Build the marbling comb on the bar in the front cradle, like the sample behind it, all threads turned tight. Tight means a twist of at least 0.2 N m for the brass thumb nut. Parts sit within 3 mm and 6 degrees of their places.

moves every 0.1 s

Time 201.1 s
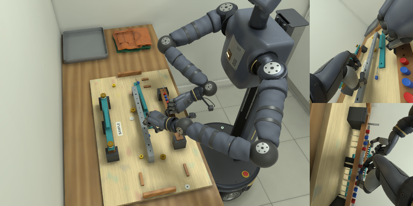C548 R520762482428556540449496414004t517532607i518558608m507545563r490543555l478541551e518714543 L499758450458590512562538432009t517470607i518436608m506457574r490460566l479460559e595704381

Rt500496500i499504500
Rt500499500i499504500m500499505r500499502l501498502
Rt500501500m500498507r500498506l501498505
Rm500498508r500498505l500499504
Rm499500506r500497504l500499503
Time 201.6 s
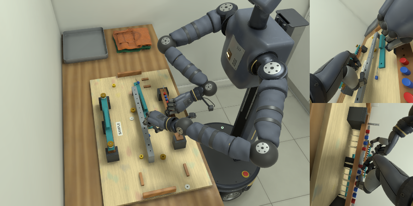C548 R520762482428556540449496414008t517530607i518563608m507543569r490541560l478539555e518714543 L499758450458590512562538432009t517470607i518436608m506457574r490460566l479460559e595704381

Rm499501504r500499505l500500502
Rm500501503
Rm500500502l501500502
R500497500t500499500i500501500r500500502
R500492500r500500501l500500502
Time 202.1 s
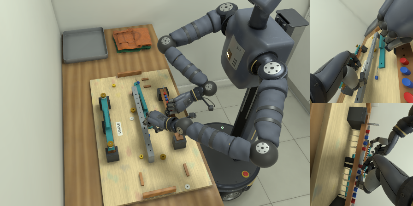C548 R520761482428556540449496414008t517530607i518564608m506543574r490540565l479539558e518713543 L499758450458590512562538432009t517470607i518436608m506457574r490460566l479460559e595704381

R497488504503500496500l500500502
R491487511510501490500
R485490518515500484500
R482495522517498480500
R480499524515496477500
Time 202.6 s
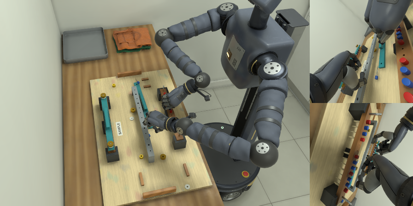C548 R515756489440561551452523416009t517530607i518565608m506543574r490540566l478539559e514708552 L499758450458590512562538432009t517470607i518436608m506457574r490460566l479460559e595704381

R479502525513495475500e492487537
R479503526511493475500
R479503527507490474500
R478504529503488474500
R476505532499487475500
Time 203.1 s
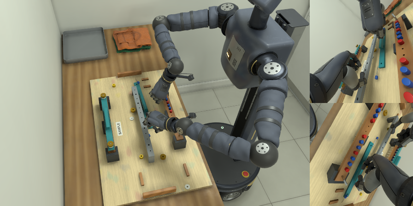C548 R504758503463574556484554417009t517530607i518565608m506543574r490540566l478539559e511703574 L499758450458590512562538432009t517470607i518436608m506457574r490460566l479460559e595704381

R476506534495485476500
R475506536490484478500
R474506538485484482500
R474507540480485487500
R474509541477487494500
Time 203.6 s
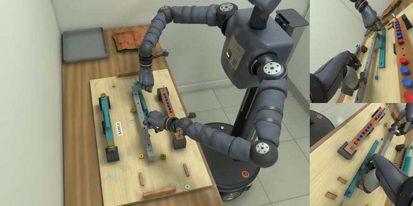C548 R492762519480592534523538410009t517530607i518565608m506543574r490540566l478539559e519706602 L499758450458590512562538432009t517470607i518436608m506457574r490460566l479460559e595704381

R474512542475488501500
R477513538476491506500
R481513532480494509500
R487511522487496509500e520504521
R493509512494498506500
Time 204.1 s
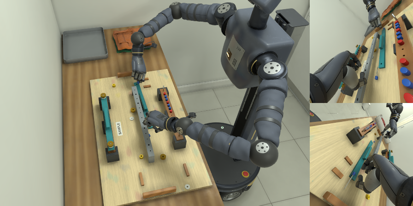C548 R480768537472596491538502407009t517530607i518565608m506543574r490540566l478539559e534711621 L499758450458590512562538432009t517470607i518436608m506457574r490460566l479460559e595704381

R498505504498499503500
R500502500499500501500
hold
R500500500
hold
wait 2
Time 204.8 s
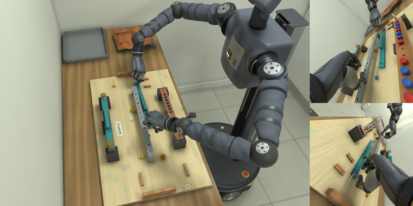C548 R478770539469594487539500408009t517530607i518565608m506543574r490540566l478539559e535711622 L499758450458590512562538432009t517470607i518436608m506457574r490460566l479460559e595704381

R501507499
R502514498
R502515499
R500510499
R500506500
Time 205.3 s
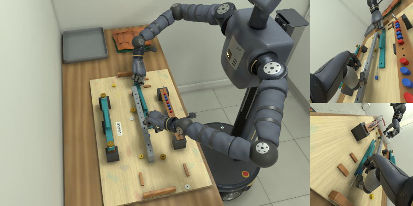C548 R479775538469594487539500408009t517530607i518565608m506543574r490540566l478539559e535714621 L499758450458590512562538432009t517470607i518436608m506457574r490460566l479460559e595704381

R501502500
hold
hold
Rt500504500i500495500
Rt500505500
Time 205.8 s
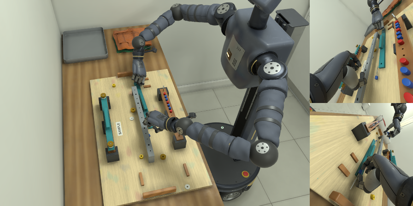C548 R479776538469594487539500408009t518530607i518564608m506543574r490540566l478539559e535714621 L499758450458590512562538432009t517470607i518436608m506457574r490460566l479460559e595704381

Ri501495500
Ri501494500
Rt500501500i501494500
Ri500499500
Rt500501498i500497497m500500499r500500499l500500499
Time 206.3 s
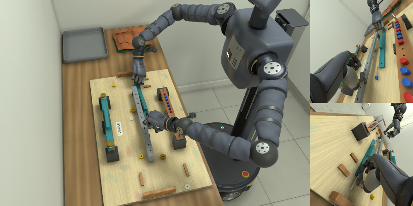C548 R479776538469594487539500408002t517534607i519558609m506543574r490540566l478539559e535714621 L499758450458590512562538432009t517470607i518436608m506457574r490460566l479460559e595704381

Rt501506496i501493495m500500497r500500497l501500497
R500500500t501509494i502490493
R500496500i502491495m500500497r500500497l501501497
R500491500t501510495i502490495m500500497r500500497l501501498
R500487500m500500497l501500498
